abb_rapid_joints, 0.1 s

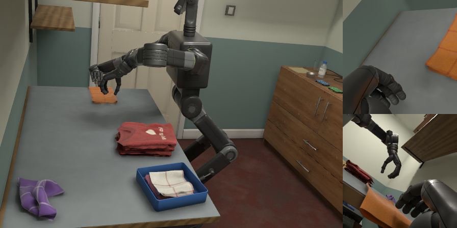R joints 46 45 -57 37 159 -104 -117, 435 -308 -3, -2 83 -56, -1 56 83, 50, tips 15 14 125, 21 79 125, 4 79 125, -13 80 122, -27 82 109. L joints 112 41 -117 130 54 -57 79, 404 84 113, -1 0 -100, -91 42 1, 30, tips 15 -24 124, 21 -69 125, 4 -69 125, -12 -70 121, -28 -72 109. Torso joints 274. Base. Camera 583 1817 784, -26 -88 -40, -97 23 13
T_ROB_R: MoveAbsJ [46.1,45.4,-57.2,37.3,158.9,-104.5,-116.9], vmax, fine, tool0;
T_ROB_R: g_MoveTo 49.9;
T_ROB_R: Set_thumb [15.3,14.5,124.8];
T_ROB_R: Set_index [21.3,79.5,125.2];
T_ROB_R: Set_middle [4.3,79.2,125.4];
T_ROB_R: Set_ring [-12.6,80.2,121.5];
T_ROB_R: Set_little [-27.3,82.2,109.3];
T_ROB_L: MoveAbsJ [112.4,41.2,-116.7,130.4,53.9,-56.9,78.7], vmax, fine, tool0;
T_ROB_L: g_MoveTo 29.8;
T_ROB_L: Set_thumb [15.2,-24.4,124.4];
T_ROB_L: Set_index [20.9,-69.2,125.2];
T_ROB_L: Set_middle [4.3,-69.1,125.0];
T_ROB_L: Set_ring [-12.5,-70.0,121.3];
T_ROB_L: Set_little [-27.7,-71.6,109.2];
Set_torso [274.5];
Set_base [0.0,0.0,0.0];

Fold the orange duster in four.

T_ROB_R: MoveAbsJ [42.8,44.9,-50.6,41.6,154.7,-101.9,-114.8], vmax, fine, tool0;
T_ROB_R: g_MoveTo 54.8;
T_ROB_R: Set_thumb [15.3,12.5,124.8];
T_ROB_R: Set_index [21.3,81.9,125.2];
T_ROB_R: Set_middle [4.3,81.2,125.4];
T_ROB_R: Set_ring [-12.6,82.6,121.6];
T_ROB_R: Set_little [-27.4,84.8,109.3];
T_ROB_L: MoveAbsJ [112.4,41.2,-116.7,130.4,53.9,-57.0,78.7], vmax, fine, tool0;
T_ROB_L: Set_thumb [15.3,-23.8,124.3];
T_ROB_L: Set_index [20.9,-69.3,125.3];
T_ROB_L: Set_middle [4.4,-69.2,125.0];
T_ROB_L: Set_ring [-12.5,-70.1,121.2];
T_ROB_L: Set_little [-27.6,-71.2,109.3];
Set_base [0.0,-0.1,0.0];
